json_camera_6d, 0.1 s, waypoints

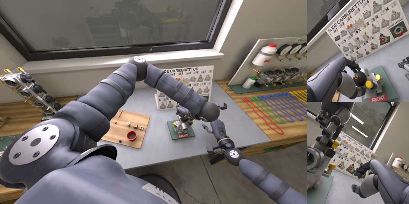R 317 128 637, -16 -5 99, 5 -100 -4, 23, tips 15 28 124, 24 66 125, 6 66 126, -10 40 66, -21 39 60. L 179 89 583, 0 67 74, 31 71 -64, 48, tips 15 -15 125, 24 -78 126, 6 -78 126, -10 -40 66, -21 -40 59. Base. Head 32 48. Camera 632, 0 -67 -74
{"right": {"position": [0.317, 0.128, 0.637], "rotation": [-0.985, -0.046, -0.164, 0.053, -0.998, -0.041], "gripper": 0.023, "thumb": [0.015, 0.028, 0.124], "index": [0.024, 0.066, 0.125], "middle": [0.006, 0.066, 0.126], "ring": [-0.010, 0.040, 0.066], "little": [-0.021, 0.039, 0.060]}, "left": {"position": [0.179, 0.089, 0.583], "rotation": [0.951, -0.232, 0.207, 0.311, 0.706, -0.636], "gripper": 0.048, "thumb": [0.015, -0.015, 0.125], "index": [0.024, -0.078, 0.126], "middle": [0.006, -0.078, 0.126], "ring": [-0.010, -0.040, 0.066], "little": [-0.021, -0.040, 0.059]}, "base": [0.000, 0.000, 0.000], "head": [0.566, 0.838]}

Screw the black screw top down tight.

{"right": {"position": [0.317, 0.128, 0.638], "rotation": [-0.985, -0.046, -0.164, 0.054, -0.998, -0.041], "gripper": 0.024, "thumb": [0.014, 0.028, 0.124], "index": [0.023, 0.066, 0.125], "middle": [0.005, 0.066, 0.126], "ring": [-0.010, 0.040, 0.066], "little": [-0.022, 0.039, 0.060]}, "left": {"position": [0.180, 0.089, 0.583], "rotation": [0.935, -0.264, 0.237, 0.354, 0.695, -0.626], "gripper": 0.046, "thumb": [0.015, -0.017, 0.125], "index": [0.024, -0.076, 0.126], "middle": [0.006, -0.075, 0.126], "ring": [-0.010, -0.040, 0.064], "little": [-0.021, -0.039, 0.060]}, "base": [0.000, 0.000, -0.001], "head": [0.555, 0.838]}
